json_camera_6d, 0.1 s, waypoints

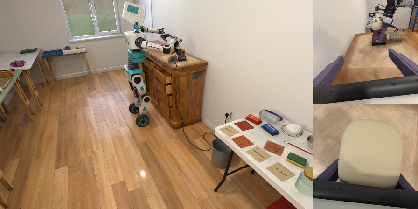R 312 -615 2334, 38 71 60, 39 47 -80, 98. L 193 -933 2588, 51 66 -54, -85 31 -43, 128. Base. Camera 1669, -4 -86 -52
{"right": {"position": [0.312, -0.615, 2.334], "rotation": [0.842, -0.530, 0.096, 0.385, 0.467, -0.796], "gripper": 0.098}, "left": {"position": [0.193, -0.933, 2.588], "rotation": [0.115, -0.681, -0.723, -0.850, 0.309, -0.427], "gripper": 0.128}, "base": [0.000, 0.000, 0.000]}

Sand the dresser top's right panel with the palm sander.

{"right": {"position": [0.296, -0.589, 2.339], "rotation": [0.847, -0.516, 0.127, 0.398, 0.458, -0.795], "gripper": 0.088}, "left": {"position": [0.195, -0.932, 2.588], "rotation": [0.113, -0.682, -0.722, -0.850, 0.310, -0.426], "gripper": 0.128}, "base": [0.000, 0.000, 0.001]}
